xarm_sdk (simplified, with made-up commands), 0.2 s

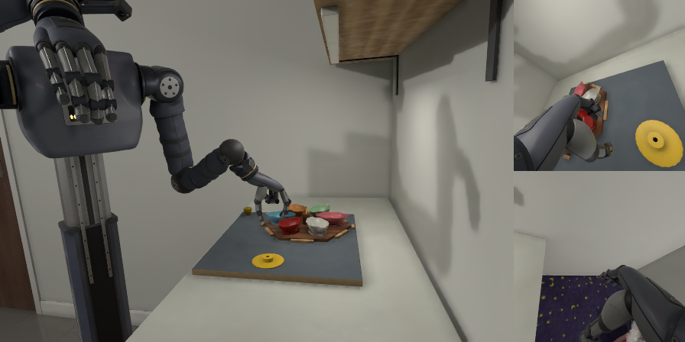R 579 -97 1257, 0 -1 -100, 100 -1 0, 96, tips 15 -12 123, 21 106 124, 4 106 125, -13 107 122, -28 104 102. L 383 390 942, 0 0 -100, -39 -92 0, 49, tips 15 -15 125, 24 -78 126, 6 -80 125, -10 -41 66, -21 -39 59. Base. Camera 1072 -217 1250, -76 62 -19, 64 77 -6
right.set_servo_cartesian([578.7, -97.5, 1256.9, 179.8, 0.5, 89.7])
right.set_gripper_position(850)
right.move_thumb(15.0, -12.1, 123.1)
right.move_index(21.1, 105.6, 124.2)
right.move_middle(4.0, 106.3, 125.3)
right.move_ring(-12.5, 106.7, 121.6)
right.move_little(-28.1, 104.4, 102.2)
left.set_servo_cartesian([382.5, 390.0, 942.3, 179.9, -0.3, -22.7])
left.set_gripper_position(437)
left.move_thumb(15.0, -14.8, 124.6)
left.move_index(23.7, -78.5, 125.7)
left.move_middle(6.5, -79.9, 125.4)
left.move_ring(-9.7, -40.7, 66.0)
left.move_little(-20.9, -38.9, 59.4)
base.move(0.0, 0.0, 0.0)

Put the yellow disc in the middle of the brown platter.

right.set_servo_cartesian([578.9, -97.8, 1256.8, 179.8, 0.4, 89.7])
right.move_thumb(14.9, -12.0, 123.1)
left.set_servo_cartesian([416.8, 344.7, 936.1, 179.8, -0.3, -22.9])
left.set_gripper_position(451)
left.move_thumb(15.0, -13.6, 124.6)
left.move_index(23.7, -79.8, 125.7)
left.move_middle(6.3, -79.6, 125.4)
left.move_ring(-9.8, -41.0, 66.1)
left.move_little(-21.4, -38.9, 60.0)
base.move(0.1, 0.0, 0.0)
